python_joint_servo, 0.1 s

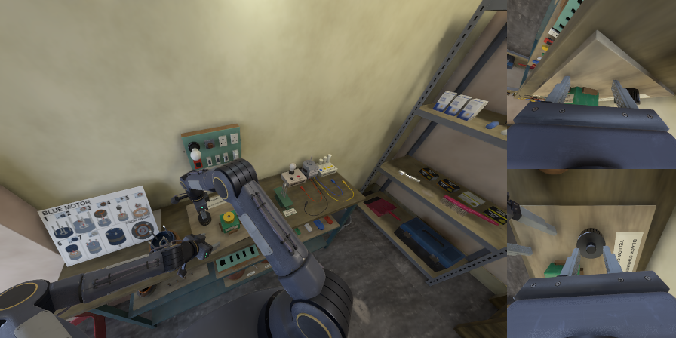R joints -27 69 -13 63 -8 56 109, 576 12 792, 0 0 -100, 99 14 0, 42. L joints 40 81 50 119 -142 37 53, 454 11 737, 43 -54 -73, 78 62 0, 76. Torso joints 477. Base. Camera 50 -31 1498, 68 -29 -67, -39 -92 0
right.servo_j([-0.476, 1.210, -0.224, 1.095, -0.135, 0.975, 1.899])
right.gripper.move(0.042)
left.servo_j([0.698, 1.409, 0.866, 2.078, -2.482, 0.639, 0.929])
left.gripper.move(0.076)
torso.move(0.477)
base.move(0.000, 0.000, 0.000)

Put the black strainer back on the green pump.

right.servo_j([-0.467, 1.234, -0.226, 1.094, -0.134, 0.953, 1.897])
left.servo_j([0.697, 1.410, 0.865, 2.076, -2.481, 0.638, 0.929])
